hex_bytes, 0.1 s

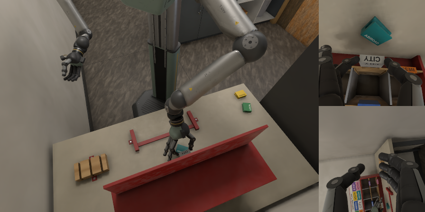R -522 682 631, -20 18 -96, 3 98 17, 30, tips 0 -24 144, 23 23 146, 0 23 147, -23 23 147. L 96 787 247, 21 80 -56, 94 0 35, 51, tips 0 35 145, 23 -87 141, 0 -33 146, -23 -81 144. Base. Camera 858, -2 85 53, 100 2 0

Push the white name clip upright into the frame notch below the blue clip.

802802805800800800C2D8008008008008008008008008008008008007F47F8816800800800B5D800800800800800800800800800800800800800800800
